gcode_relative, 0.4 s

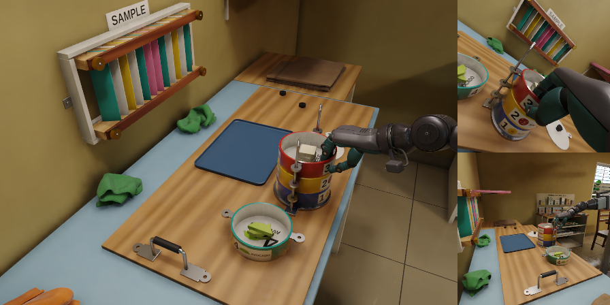R 585 -424 138, 32 -19 -93, 76 -53 37, 8, tips 15 37 122, 20 64 123, 4 55 123, -12 57 119, -27 69 108. Base. Camera 758 237 640, 7 -81 -58, -100 -7 -2

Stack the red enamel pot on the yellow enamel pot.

G91 G1 X0.0 Y0.0 Z0.0 A0.0 B0.0 C0.0 S28.8
M100 (thumb) 0.1 -11.6 0.4
M100 (index) 0.0 9.8 0.3
M100 (middle) 0.0 11.1 0.0
M100 (ring) 0.0 10.7 0.0
M100 (little) 0.1 5.3 0.0
